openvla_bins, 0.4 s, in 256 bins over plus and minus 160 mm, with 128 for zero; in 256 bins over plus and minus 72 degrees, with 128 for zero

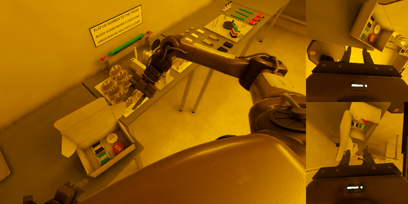R -95 4 626, -61 75 26, 75 65 -10, 42. L -271 327 576, 18 3 98, 37 -93 -4, 35. Base. Camera 797, 0 -55 -83

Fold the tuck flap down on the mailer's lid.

91 95 116 93 140 143 97 139 103 145 99 121 72 81 128 128 128
